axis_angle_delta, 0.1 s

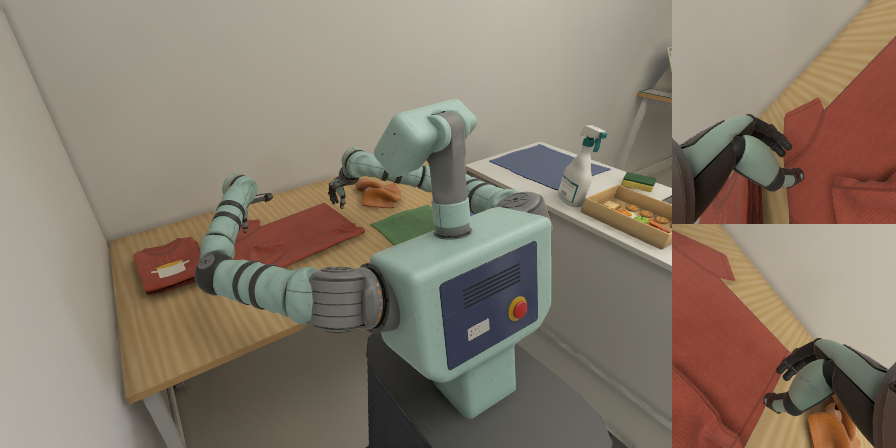R 678 -70 861, -3 0 -100, 100 8 -3, 29, tips 13 18 104, 18 60 105, 3 60 105. L 715 252 861, -1 0 -100, -100 -8 1, 27, tips 13 -19 104, 18 -59 105, 4 -59 106. Base. Camera -327 466 1523, 74 -39 -55, -48 -87 -4

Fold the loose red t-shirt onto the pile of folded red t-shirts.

right position: 0.9 0.2 0.1; rotation: 0.23 -0.95 0.21 1.6; gripper: 2.9; thumb: 0.0 0.0 0.0; index: 0.0 0.0 0.0; middle: 0.0 0.0 0.0
left position: 1.1 0.0 0.1; rotation: 0.14 -0.99 0.02 0.4; gripper: 2.8; thumb: 0.0 0.0 0.0; index: 0.0 0.0 0.0; middle: 0.0 0.0 0.0
base: 0.0 0.0 0.0
